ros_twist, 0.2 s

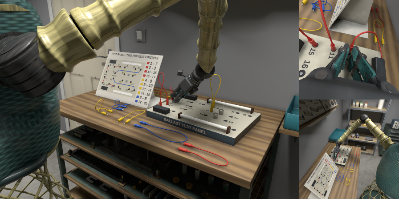R 769 -120 68, -1 70 -72, 100 2 0, 11. Base. Camera -119 -817 441, 67 67 -33, 70 -71 -2

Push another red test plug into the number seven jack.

twist: {linear: {x: -0.005, y: -0.002, z: -0.005}, angular: {x: 0.00, y: 0.00, z: 0.00}}
gripper: {position: 0.000}
cmd_vel: {linear: {x: 0.000, y: 0.000}, angular: {z: 0.00}}
